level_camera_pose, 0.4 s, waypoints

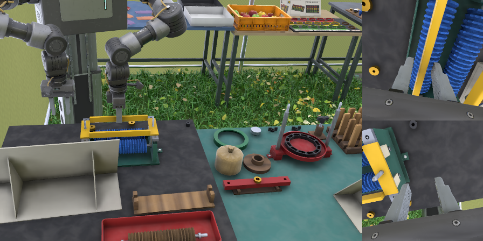R -396 760 1199, 0 100 0, -99 0 -17, 40. L -190 817 1269, 0 100 1, 18 1 -98, 30. Base. Camera 957, 4 54 84, 100 -7 0
R401690550500600500401500483040 L452704567500600501518501402030 B500500500

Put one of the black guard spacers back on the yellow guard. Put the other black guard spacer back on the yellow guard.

R402695546500600500403500476038 L460695572500600501497501400038
